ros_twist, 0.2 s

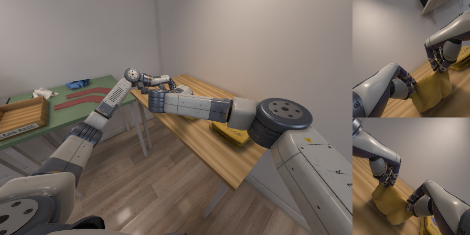R 622 140 137, 52 -13 -85, 80 -28 53, 1, tips 15 39 125, 20 55 127, 4 55 126, -12 46 120, -28 49 109. L 687 213 138, 26 -52 -82, -51 64 -57, 0, tips 16 -39 125, 23 -53 126, 4 -52 126, -13 -47 122, -27 -49 109. Base. Head 17 40. Camera 131 25 454, 73 23 -64, 30 -96 0

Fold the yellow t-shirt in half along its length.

right_twist: {linear: {x: -0.044, y: 0.037, z: -0.046}, angular: {x: -0.09, y: -0.10, z: 0.09}}
right_gripper: {position: 0.000}
right_thumb: {thumb_x: 0.000, thumb_y: 0.000, thumb_z: 0.000}
right_index: {index_x: 0.000, index_y: 0.000, index_z: 0.000}
right_middle: {middle_x: 0.000, middle_y: 0.000, middle_z: 0.000}
right_ring: {ring_x: 0.000, ring_y: 0.000, ring_z: 0.000}
right_little: {little_x: 0.000, little_y: 0.000, little_z: 0.000}
left_twist: {linear: {x: -0.047, y: 0.042, z: -0.046}, angular: {x: -0.09, y: -0.16, z: 0.00}}
left_gripper: {position: 0.000}
left_thumb: {thumb_x: 0.000, thumb_y: 0.000, thumb_z: 0.000}
left_index: {index_x: 0.000, index_y: 0.000, index_z: 0.000}
left_middle: {middle_x: 0.000, middle_y: 0.000, middle_z: 0.000}
left_ring: {ring_x: 0.000, ring_y: 0.000, ring_z: 0.000}
left_little: {little_x: 0.000, little_y: 0.000, little_z: 0.000}
cmd_vel: {linear: {x: 0.000, y: 0.000}, angular: {z: 0.00}}
head: {pan: 0.00, tilt: 0.00}
